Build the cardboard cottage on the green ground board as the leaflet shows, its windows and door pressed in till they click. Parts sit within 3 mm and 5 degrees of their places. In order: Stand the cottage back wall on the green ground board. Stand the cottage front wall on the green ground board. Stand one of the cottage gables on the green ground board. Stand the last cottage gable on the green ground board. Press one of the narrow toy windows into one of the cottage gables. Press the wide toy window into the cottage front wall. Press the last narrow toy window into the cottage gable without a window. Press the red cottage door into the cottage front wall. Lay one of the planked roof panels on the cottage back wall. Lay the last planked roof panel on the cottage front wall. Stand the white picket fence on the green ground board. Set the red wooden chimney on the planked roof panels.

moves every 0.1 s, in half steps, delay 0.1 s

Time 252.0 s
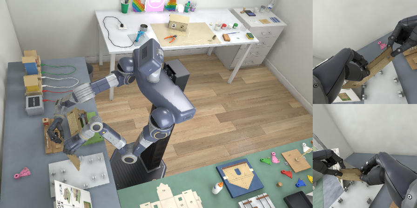C548 R410805434558537427427483434001t515538625i524553626m506554625r490540566l478539560e441736468 L428801416485599491583517552000t515461625i523445626m507448625r490458557l479459553e510811425

Rt501511496i499495498r500500497
Rt501510497m500496498r500500497l501501497
Rr500500497
Rr500500497l500500498
Rr500500497l500500498
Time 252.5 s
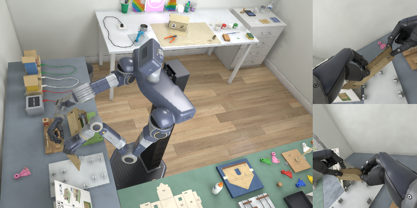C548 R410805434557537427427483434000t515540624i524554626m506554625r490540561l479540555e441736468 L428801417485599491583517552000t516461625i523445626m507448625r490458557l479459553e510811425

hold
Rr500501497l500501498 Lt499494498m499504498
Lt500498499i500501499m500501499
Lt500501500i500499500m500499500
Rr500501499l500501499 Lt500502500i500498500m500498500
Lt500503500i500496500m500497500
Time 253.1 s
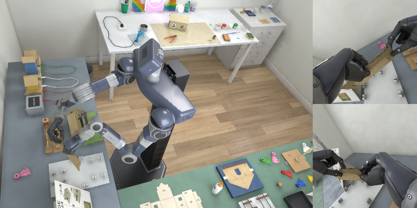C548 R410805434557537427427483434000t515540624i524554626m507554625r490541557l478541552e441736468 L428801416485599491583517552003t516463625i523444626m506447625r490458557l479459553e510811425

Lt500504500i500495500m500496500
Rr499501499l500500499 Lt500507500i500493500m500491500r500500503l500502502
Li500496500m500492500r500501504l500501504
Lt499503499r500501503l500501503
Lr500502504
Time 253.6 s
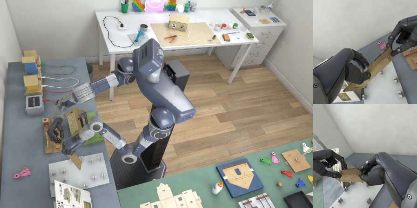C548 R410805434557537427427483434000t515540624i524554626m507554625r489542556l478542551e441736468 L428801416485599491583517552018t515470625i523437625m506437625r490459561l478460556e510811425

Ll500500502
Lr500501503
hold
Lr500499501l500500502
Lr500499501
L503496501
L510482497l501501501
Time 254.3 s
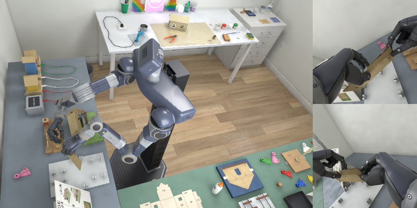C548 R410805434558537427427483434000t515540624i524554626m507554625r489542556l478542551e441736468 L428801416485599491583517552018t515470624i523437625m506437625r491460565l478460559e510811425

L516466491r500500501
L518452478
L516444468
L512452468
R503496505501500497500 L504468475
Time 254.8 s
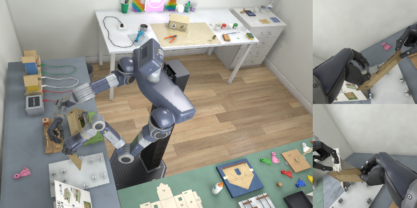C548 R410805434557537427427483434000t515540624i524554626m507554625r489542556l478542551e441736468 L431789411485598491583517552018t515470624i523437625m506437625r491460566l479461560e504807423

R506490527501500490500 L501484486
R510482554504500482500 L501498497
R512476574504500475500 L489520501505506504500
R514476582505500472500 L478542501510510510500
R514476582505502472500 L465556506517512513500
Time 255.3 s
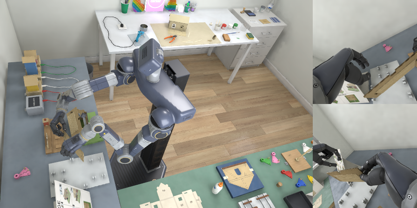C548 R413801449563528428425498434000t515540624i524554626m507554625r489542556l478542551e438733472 L428792409482598496585518550018t515470624i523437625m506437625r491460566l479461560e506809422

R514478582508502473500e478500526 L455560514521514513500
R515480583508502473500e478506526 L448556522523514512500
R518482584508502470500e477502529 L443552533527514510500
R518486584508502470500e470492545 L437550543531512510500
R518488584509502472500e466478558 L430548551533512509500
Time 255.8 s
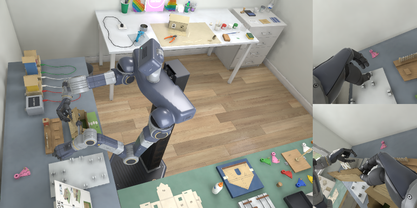C548 R417795471566516427426524438000t515540624i524554626m507554625r489542556l478542551e431732481 L413807417474594521589515543018t515470624i523437625m506437625r491460566l479461560e511812423

R519490581512502473500e468478562 L427544558535512505500
R520494580513504474500e475484553 L424540561536512503500
R521500582516506475500e477494550 L425536566536512503500
R524506583519506473500e480496550 L427532566536512503500
R526514579522508474500e483492551 L435524560531510501500
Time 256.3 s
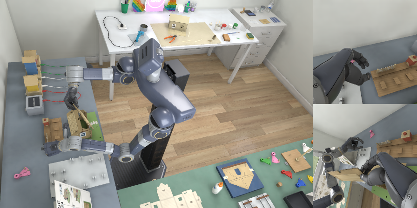C548 R422794494566509425432550447000t515540624i524554626m507554625r489542556l478542551e424728496 L392818435477581554594504535018t515470624i523437625m506437625r491460566l479461560e502807424

R526520575526510476500e486486556 L450518549523506501500
R526528566529510482500e491486544 L472508527514502501500
R526536554529510486500e493506520
R523536537526508490500e496514505 L501496502
R518534524523506492500e498512497
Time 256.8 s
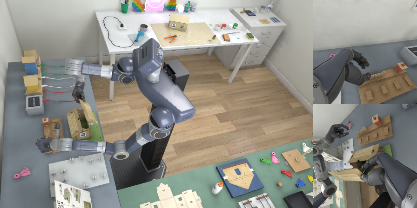C548 R428803510560517422438572468000t515540624i524554626m507554625r489542556l478542551e422727505 L385820442478574563594499533018t515470624i523437625m506437625r491460566l479461560e497803425

R512536516520504495500e499516487
R506538510517504497500
R497540502512504498500
R488536495507502501500e499530487
R491522496e500524484
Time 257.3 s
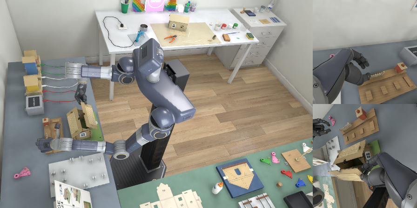C548 R428814513558526422440577481000t515540624i524554626m507554625r489542556l478542551e421733502 L385820442478574563594500533018t515470624i523437625m506437625r491460566l479461560e497803426

R496506498503500501500
hold
R503498498500502500500
hold
Lt500504501i500494501m499503498
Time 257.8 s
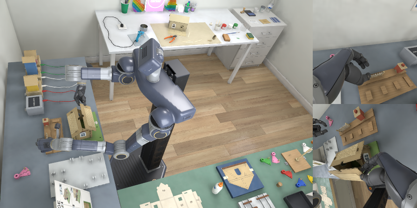C548 R427815512557526422440578482000t515540624i524554626m507554625r489542556l478542551e421734501 L385820442478574563594500533018t515470624i523437625m506437625r491460566l479461560e497803425

Lt500517503i498480503m499515486
Lt500531502i497467501m499518468
Lt500535498i494466497m500515458
Lt500526496i494478495m501505467
Li495490497m501500483
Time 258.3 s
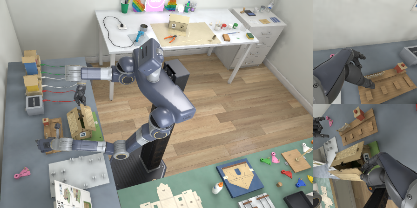C548 R427815512557526422440578482000t515540624i524554626m507554625r489542556l478542551e421734501 L385820442478574563594500533065t515507625i518397625m506457581r491460566l479461560e497803425

Lm501499493
Lm500500498
R502500499 L503502498t500492501i499503501
R497504499499498498500 L503512498t501483501i500511501
R495508498 L502524499499502503500i500512501
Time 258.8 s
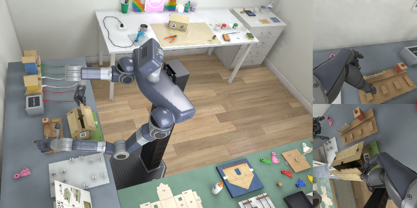C548 R427815512558526423440578481000t515540624i524554626m507554625r489542556l478542551e421735501 L385821442478574563595500533060t515504624i515400625m506457575r491460566l479461560e497803425

R494510497498498497500 L502530499t500487500i500512500
R494508497498498497500 L503532498499500503500t500486500i500511500
R496504498 L503530498499500503500t500485500i500511500
L502526499499500503500t500487500i500511500
L502514499t500490500i500511500
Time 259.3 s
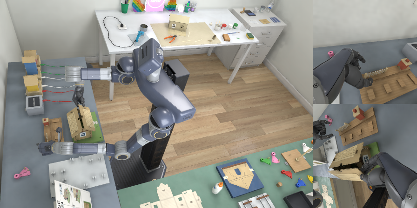C548 R425817512559524423442579479000t515540624i524554626m507554625r489542556l478542551e421737502 L385830442477574563595502532028t515482624i515420626m506457575r491460566l479461560e499805426

Lt500492500i500512500
Lt500499500i500506500
Lt500497499i500506499m500500498r499500499l500500499
Lt500499500i500504500m500499500r499500500
Lt500497500i500505500m500500501
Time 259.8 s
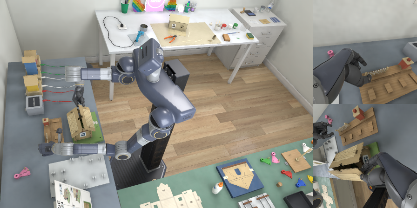C548 R425817512559524423442579480000t515540624i524554626m507554625r489542556l478542551e421737502 L385830442477574563595502532015t515475624i515432625m506457573r490460566l479461559e499805426

Li500503500m500500501
Rt501509497i498494497r500501500 Li500503499
Lt500494499i501507498m500500497r500499498l500499498
Lt499500500i500501500m500500499r501500500l500499500
Lt500497499i500503499m500500499r500500499l500500499
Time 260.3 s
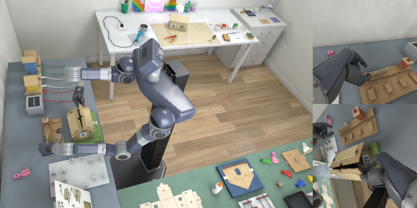C548 R425817512559524423442579480000t515539624i523553625m507554625r490543556l478542551e421737502 L385830442477574563595502532009t515471624i516438625m506457573r490460565l478460559e499805426

Lt500502501i499496501m500500502r500500501l500501501
Lt500501501i499497501
hold
R503498498500498500500
R501498497499496498500
R499498498501496497500
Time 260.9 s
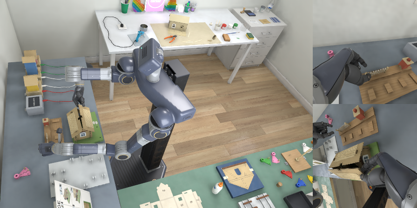C548 R425817512561523424443579479000t515539624i523553625m507554625r490543556l478542551e421737502 L385830442477574563595502532011t515472625i515434626m506457574r490460566l478461559e499805426

R502500499
R502500499
R502500499501500502500 L503496498
hold
R503500498 L502498499
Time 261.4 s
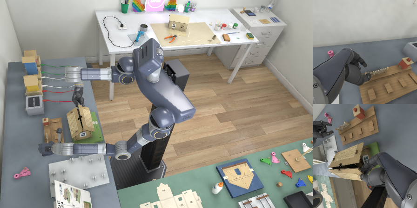C548 R425818512561524425443579479000t515539624i523553625m507554625r490543556l478542551e421737501 L385830442477574563595502532011t515472625i515434626m506457574r490460566l478461559e499805426

R502500496i499495499
R501500497501502502500
R500500500
R500500500
R499502498
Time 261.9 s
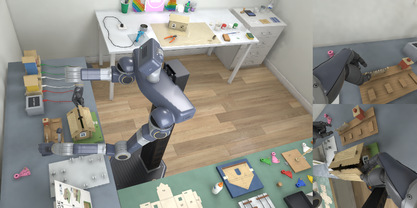C548 R424818511560525424442579480000t515539624i523553626m507554625r490543556l478542551e421737501 L385830442477574563595502532011t515472625i515434626m506457574r490460566l478461559e499805426

R499504498499498498500
R498506497
R496506498497498499500
R496506498497498499500
R495508496497498499500
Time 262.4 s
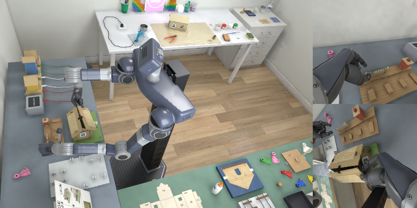C548 R423820511562523425444579477000t515539624i523553626m507554625r490543556l478542551e421739502 L385830442477574563595502532011t515472625i515434626m506457574r490460566l478461559e499805426

R495508496497498499500
hold
hold
hold
R503498501
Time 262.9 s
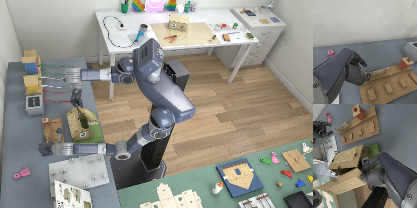C548 R422821510563521425444579476000t514539624i523553626m507555625r490543556l478542551e421740503 L385830442477574563595502532011t515472625i515434626m506457574r490460566l478461559e499805426

R504494500
R504494500500498500500
R506494499
R507492501500500500500
R507492501
